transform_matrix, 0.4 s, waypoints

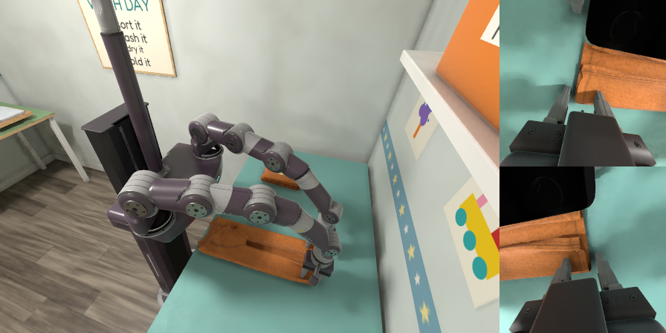R 567 -59 804, -9 0 -100, 100 -1 -9, 47. L 569 72 802, -10 0 -100, -100 1 10, 47. Base. Camera 478 -525 1662, -24 74 -63, 95 31 0
right matrix: 0.007 0.996 -0.090 0.567 1.000 -0.007 -0.003 -0.059 -0.003 -0.090 -0.996 0.804; gripper: 0.047
left matrix: -0.008 -0.995 -0.096 0.569 -1.000 0.008 -0.001 0.072 0.002 0.096 -0.995 0.802; gripper: 0.047
base: 0.000 0.000 0.000

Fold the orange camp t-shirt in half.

right matrix: 0.007 0.996 -0.089 0.567 1.000 -0.007 -0.002 -0.059 -0.003 -0.089 -0.996 0.796
left matrix: -0.008 -0.995 -0.095 0.569 -1.000 0.008 -0.001 0.072 0.002 0.095 -0.995 0.799
base: 0.000 0.000 0.001
